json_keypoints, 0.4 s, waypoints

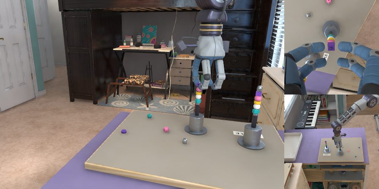R 956 6 152, 0 0 -100, 17 98 0, 23, tips 18 -19 130, 18 20 130, -18 19 131, -18 -19 131. Base. Camera 631 -570 334, 22 93 -30, 97 -23 0
{"arm": {"points": [956.5, 5.8, 272.2, 952.7, -15.5, 152.2, 960.2, 26.9, 152.2], "thumb": [18.4, -19.4, 130.4], "index": [18.4, 19.6, 130.4], "middle": [-18.4, 18.8, 130.6], "ring": [-18.4, -18.6, 130.5]}, "base": [0.0, 0.0, 0.000]}

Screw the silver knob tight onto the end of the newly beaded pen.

{"arm": {"points": [944.8, -4.0, 321.1, 942.8, -26.0, 201.2, 945.8, 16.7, 201.0], "thumb": [18.4, -19.3, 130.4], "index": [18.4, 20.0, 130.3], "middle": [-18.4, 19.2, 130.9], "ring": [-18.4, -18.4, 130.7]}, "base": [0.0, -0.1, 0.000]}
